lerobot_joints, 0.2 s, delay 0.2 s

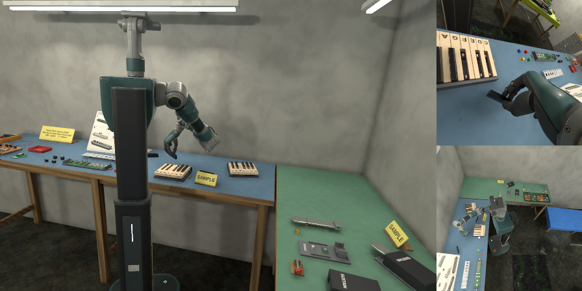R joints 28 33 -31 95 73 -100 -81, 448 -134 86, 5 -10 -99, -44 89 -12, 6, tips 15 35 125, 25 55 126, 6 56 125, -11 42 56, -22 42 51. Torso joints 831. Base. Camera -1089 -217 590, 95 -13 -28, -12 -99 5
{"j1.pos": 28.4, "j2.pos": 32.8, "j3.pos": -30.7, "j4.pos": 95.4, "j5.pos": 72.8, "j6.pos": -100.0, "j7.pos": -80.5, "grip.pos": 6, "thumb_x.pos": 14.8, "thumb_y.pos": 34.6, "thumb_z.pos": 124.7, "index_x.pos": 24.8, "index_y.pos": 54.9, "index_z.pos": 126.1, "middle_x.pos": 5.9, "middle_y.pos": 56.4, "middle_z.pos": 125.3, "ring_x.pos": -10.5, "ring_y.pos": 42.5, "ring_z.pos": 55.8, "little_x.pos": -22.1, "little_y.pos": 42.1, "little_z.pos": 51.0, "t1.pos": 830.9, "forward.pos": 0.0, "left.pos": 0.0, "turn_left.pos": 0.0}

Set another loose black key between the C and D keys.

{"j1.pos": 40.0, "j2.pos": 38.1, "j3.pos": -52.8, "j4.pos": 98.5, "j5.pos": 80.2, "j6.pos": -102.1, "j7.pos": -100.9, "grip.pos": 0, "thumb_x.pos": 17.3, "thumb_y.pos": 48.6, "thumb_z.pos": 120.1, "index_x.pos": 22.3, "index_y.pos": 47.4, "index_z.pos": 123.4, "middle_x.pos": 5.9, "middle_y.pos": 50.8, "middle_z.pos": 122.7, "ring_x.pos": -10.5, "ring_y.pos": 43.5, "ring_z.pos": 55.8, "little_x.pos": -21.4, "little_y.pos": 41.3, "little_z.pos": 50.7, "t1.pos": 831.3, "forward.pos": 0.2, "left.pos": -0.1, "turn_left.pos": 0.0}
